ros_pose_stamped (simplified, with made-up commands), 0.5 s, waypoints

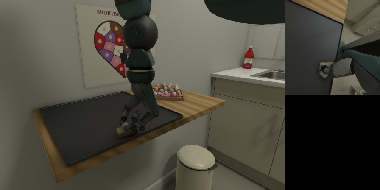R 322 166 23, 34 50 -80, -45 -66 -60, 0, tips 47 37 121, 20 43 118, 5 40 64. Base. Camera 26 406 234, 68 -68 -30, -71 -71 -1
pose: {position: {x: 0.3218, y: 0.1661, z: 0.0232}, orientation: {x: -0.905, y: 0.282, z: -0.095, w: 0.303}}
gripper: {position: 0.0000}
thumb: {thumb_x: 0.0474, thumb_y: 0.0367, thumb_z: 0.1213}
index: {index_x: 0.0200, index_y: 0.0434, index_z: 0.1180}
middle: {middle_x: 0.0051, middle_y: 0.0400, middle_z: 0.0643}
base: {forward: 0.0000, left: 0.0000, turn_left: 0.000}

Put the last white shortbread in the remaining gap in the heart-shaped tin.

pose: {position: {x: 0.3242, y: 0.1629, z: 0.0549}, orientation: {x: -0.908, y: 0.275, z: -0.093, w: 0.304}}
thumb: {thumb_x: 0.0446, thumb_y: 0.0396, thumb_z: 0.1213}
index: {index_x: 0.0200, index_y: 0.0433, index_z: 0.1183}
middle: {middle_x: 0.0051, middle_y: 0.0401, middle_z: 0.0643}
base: {forward: 0.0002, left: 0.0000, turn_left: 0.000}
